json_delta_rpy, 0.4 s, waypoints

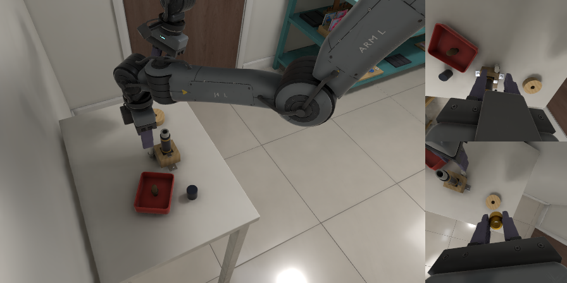R 400 -148 189, 28 7 -96, 77 -61 18, 29. L 447 24 99, 0 1 -100, 30 -96 0, 40. Base. Camera 365 566 726, -12 -63 -77, -99 12 6

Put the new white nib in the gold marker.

{"right": {"position": {"x": -0.1, "y": 0.7, "z": -0.9}, "rotation": {"roll": 0.1, "pitch": 0.0, "yaw": 0.0}, "grip": 0.00}, "left": {"position": {"x": 0.5, "y": -4.3, "z": -13.6}, "rotation": {"roll": 0.0, "pitch": 0.4, "yaw": 0.9}}, "base": {"forward": -0.1, "left": 0.1, "turn_left": 0.0}}
